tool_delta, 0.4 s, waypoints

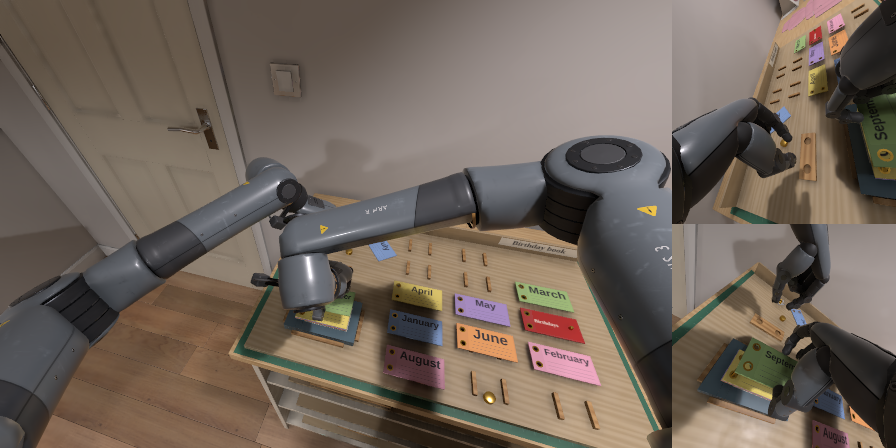R -16 525 329, 0 100 -2, 39 2 92, 31, tips 17 14 110, 27 79 111, 6 45 63, -14 43 57. L -26 502 470, 0 100 0, -97 0 -25, 7, tips 17 -29 123, 25 -63 125, 6 -44 75, -13 -40 67. Base. Camera 624, 0 68 73, 100 0 0

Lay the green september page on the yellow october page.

R507500511500501500485t501508499i499492498m500500500r500500500 L501499500500500500501t500501500i500500500m500499499r500500500 B500500500
